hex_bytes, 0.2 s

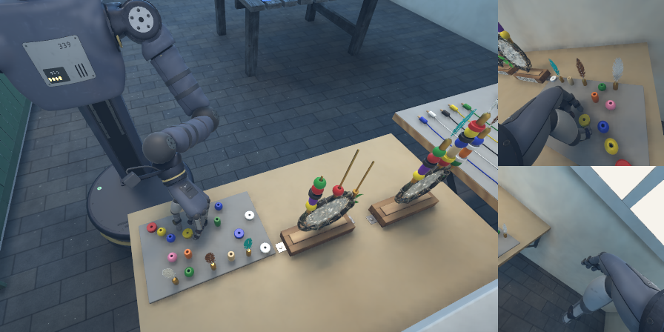R -515 327 170, 0 100 0, 41 0 -91, 96, tips 15 -12 123, 21 106 124, 4 106 125, -13 107 122, -28 104 102. L -147 614 289, -17 94 -30, -88 -1 48, 21, tips 15 -22 125, 15 -72 126, 6 -43 74, -10 -40 66, -21 -39 60. Base. Camera 1362, 1 77 64, 100 -2 0

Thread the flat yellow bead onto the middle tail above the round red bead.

8008008008008008000008008008008008008008008008008008008008008008007EB7F482F800800800DD97FE7BD80080184B800800800800800800800800800800800800800
